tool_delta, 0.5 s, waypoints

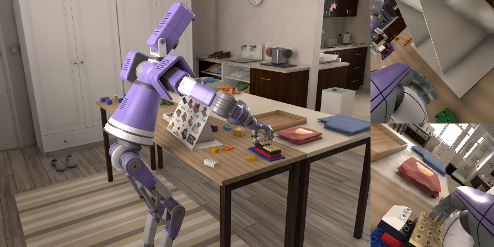R 389 633 1663, 22 97 7, 89 -24 40, 59, tips 16 15 107, 21 90 127, 3 89 125, -10 41 66. L 73 638 2210, 0 100 0, -19 0 98, 46, tips 15 -17 124, 23 -78 125, 6 -78 125, -10 -41 66. Base. Camera 1498, -1 30 95, 100 3 0

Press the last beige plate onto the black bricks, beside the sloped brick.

R500500500500500500498t500501500i500500500m500498500r500500500 L500500511500500500501t500500500i500500500r500500499 B500500500
